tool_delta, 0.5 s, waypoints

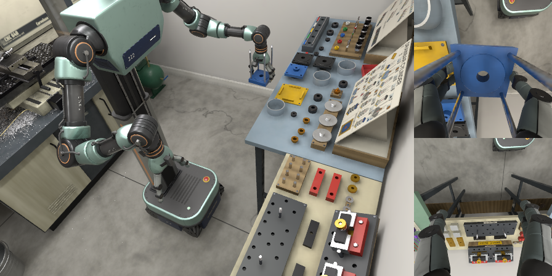R -230 764 515, 12 99 -5, 48 -1 88, 126, tips 0 -75 146, 12 74 147, -12 74 147. L 150 932 1240, 0 100 0, -82 0 57, 93, tips 0 55 146, 12 -55 147, -12 -55 147. Base. Camera 1866, -11 74 66, 99 15 0

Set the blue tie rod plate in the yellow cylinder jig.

R493498505499501500500 L501492500499500500485t500462495i500532498m500532498 B615480532
